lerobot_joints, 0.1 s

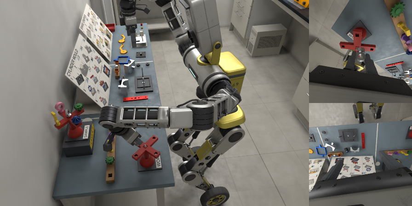R joints 161 30 -126 84 -34 105 -138, 360 -181 362, 0 0 -100, 0 100 0, 110. L joints 126 38 -129 69 -40 105 49, 449 269 170, -39 -19 -90, 44 -90 0, 27. Torso joints 337. Base. Camera 511 887 915, -17 -72 -67, -96 26 -4
{"right_j1.pos": 160.7, "right_j2.pos": 29.7, "right_j3.pos": -126.4, "right_j4.pos": 83.9, "right_j5.pos": -34.3, "right_j6.pos": 105.4, "right_j7.pos": -138.1, "right_grip.pos": 100, "left_j1.pos": 125.7, "left_j2.pos": 38.3, "left_j3.pos": -128.8, "left_j4.pos": 69.3, "left_j5.pos": -40.4, "left_j6.pos": 104.6, "left_j7.pos": 48.8, "left_grip.pos": 24, "t1.pos": 336.8, "forward.pos": 0.0, "left.pos": 0.0, "turn_left.pos": 0.0}

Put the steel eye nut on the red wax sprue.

{"right_j1.pos": 160.7, "right_j2.pos": 29.6, "right_j3.pos": -126.4, "right_j4.pos": 83.7, "right_j5.pos": -34.3, "right_j6.pos": 105.5, "right_j7.pos": -138.2, "right_grip.pos": 100, "left_j1.pos": 128.8, "left_j2.pos": 45.1, "left_j3.pos": -129.2, "left_j4.pos": 79.3, "left_j5.pos": -40.1, "left_j6.pos": 99.9, "left_j7.pos": 59.3, "left_grip.pos": 0, "t1.pos": 336.1, "forward.pos": 0.0, "left.pos": 0.0, "turn_left.pos": 0.0}
